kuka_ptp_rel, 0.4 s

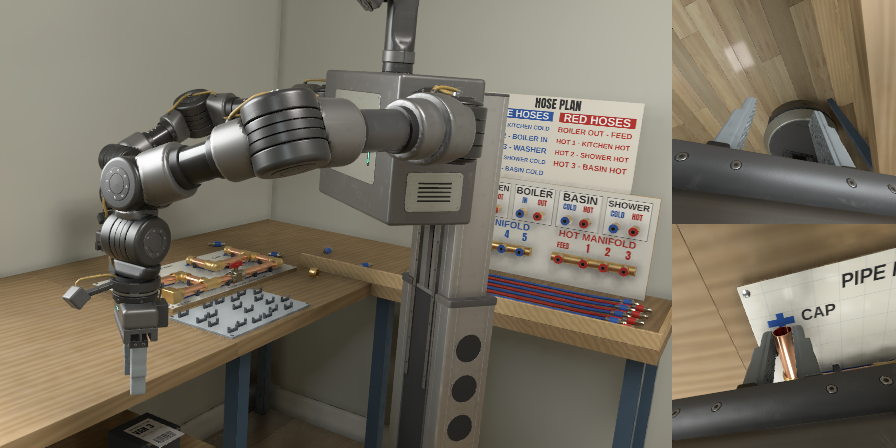R joints 84 49 -115 77 -60 2 -7, 530 -461 24, 0 0 -100, -80 -60 0, 20. L joints 91 29 -114 81 -67 5 -36, 580 278 92, 0 0 -100, 2 -100 0, 60. Torso joints 776. Base. Camera 697 1273 542, -38 -90 -20, -92 38 7

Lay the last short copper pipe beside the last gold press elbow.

R: PTP_REL {A1 -0.05, A2 -0.04, A3 0.00, A4 -0.09, A5 0.05, A6 0.01, A7 -0.02}
R: GRIP(35.2)
